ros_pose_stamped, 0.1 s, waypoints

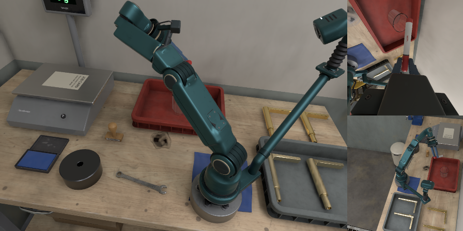R 313 -102 280, -13 -68 -73, 49 -68 55, 19. Camera -168 326 641, 56 -48 -68, -61 -79 5
pose: {position: {x: 0.3132, y: -0.1023, z: 0.2799}, orientation: {x: 0.904, y: 0.213, z: -0.150, w: 0.338}}
gripper: {position: 0.0189}

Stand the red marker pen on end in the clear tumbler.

pose: {position: {x: 0.3171, y: -0.1214, z: 0.2838}, orientation: {x: 0.855, y: 0.271, z: -0.222, w: 0.383}}
gripper: {position: 0.0000}
